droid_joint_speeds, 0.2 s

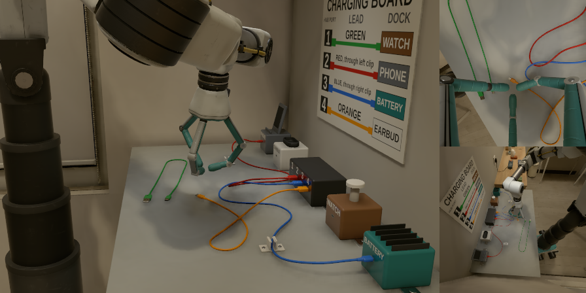R joints 27 61 -52 117 -115 78 -59, 328 -194 44, -4 17 -99, 27 -95 -17, 16, tips 0 -14 167, 12 7 168, -13 8 168. Torso joints 448. Base. Camera -8 -1017 362, 40 88 -27, 91 -41 0

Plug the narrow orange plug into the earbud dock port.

[-0.05, -0.02, -0.02, -0.05, -0.05, -0.06, -0.02, 0.91, 0.000, 0.000, 0.000, 0.000, 0.000, 0.000, 0.000, 0.000, 0.000, 0.000, 0.000, 0.000, 0.00]
